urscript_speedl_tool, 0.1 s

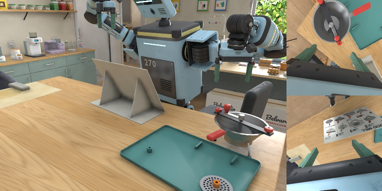R -198 56 1228, 0 100 0, 70 0 -72, 110. L 353 238 836, 0 100 0, -100 0 3, 110. Base. Camera 498, 0 35 94, 100 0 0

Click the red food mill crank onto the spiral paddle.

speedl(in_tool([0.000, 0.000, 0.000, 0.00, 0.00, 0.00]), a=5) # right
rq_move(0) # right
speedl(in_tool([-0.029, 0.009, -0.010, 0.00, 0.00, 0.00]), a=5) # left
rq_move(0) # left
set_base([0.000, 0.000, 0.00])
